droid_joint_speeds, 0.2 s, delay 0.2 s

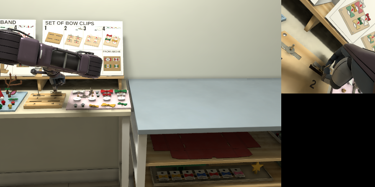R joints 66 34 -89 110 32 -68 63, 495 -27 42, 3 -5 -100, 93 37 1, 0, tips 15 31 90, 16 45 92, 5 36 60, -8 34 53, -18 33 48. Torso joints 614. Base. Camera -618 -817 578, 88 28 -38, 31 -95 3

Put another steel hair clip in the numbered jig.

[-0.03, -0.01, -0.01, -0.03, -0.03, 0.02, 0.00, 1.00, 0.000, 0.000, 0.000, 0.000, 0.000, 0.000, 0.000, 0.000, 0.000, 0.000, 0.000, 0.000, 0.000, 0.000, 0.000, 0.000, 0.000, 0.000, 0.00]
